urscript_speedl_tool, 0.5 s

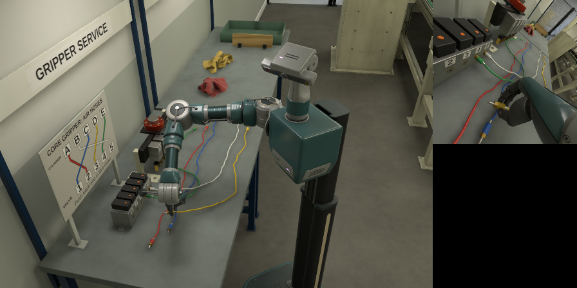R -221 1112 1100, -7 100 1, 10 0 100, 8, tips 15 33 124, 24 56 126, 6 57 125, -10 42 56, -22 42 51. Base. Camera 1164, -2 58 81, 100 4 0

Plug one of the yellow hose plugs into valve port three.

speedl(in_tool([0.150, 0.073, 0.016, -0.05, 0.00, 0.52]), a=5)
rq_move(255)
set_thumb([0.000, 0.000, 0.000])
set_index([0.000, 0.000, 0.000])
set_middle([0.000, 0.000, 0.000])
set_ring([0.000, 0.000, 0.000])
set_little([0.000, 0.000, 0.000])
set_base([0.000, 0.000, 0.000])
